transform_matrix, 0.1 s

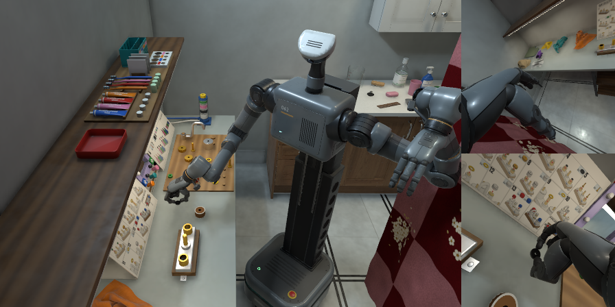R 499 -334 77, 1 0 -100, 68 -73 1, 8, tips 17 29 107, 25 63 109, 6 44 68, -13 41 61. L 266 441 545, 0 0 -100, -100 0 0, 96, tips 17 13 122, 29 -106 123, 6 -107 125, -18 -107 121. Base. Camera 1124 594 1158, -58 -56 -60, -69 72 0
right matrix: 0.730 0.683 0.009 0.499 0.683 -0.730 0.001 -0.334 0.007 0.005 -1.000 0.077; gripper: 0.008; thumb: 0.017 0.029 0.107; index: 0.025 0.063 0.109; middle: 0.006 0.044 0.068; ring: -0.013 0.041 0.061
left matrix: 0.001 -1.000 0.000 0.266 -1.000 -0.001 -0.003 0.441 0.003 0.000 -1.000 0.545; gripper: 0.096; thumb: 0.017 0.013 0.122; index: 0.029 -0.106 0.123; middle: 0.006 -0.107 0.125; ring: -0.018 -0.107 0.121
base: 0.000 0.000 0.000

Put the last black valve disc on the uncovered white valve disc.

right matrix: 0.615 0.789 0.006 0.511 0.789 -0.615 0.008 -0.309 0.010 0.000 -1.000 0.080; gripper: 0.005; thumb: 0.018 0.031 0.106; index: 0.025 0.060 0.107; ring: -0.013 0.041 0.060
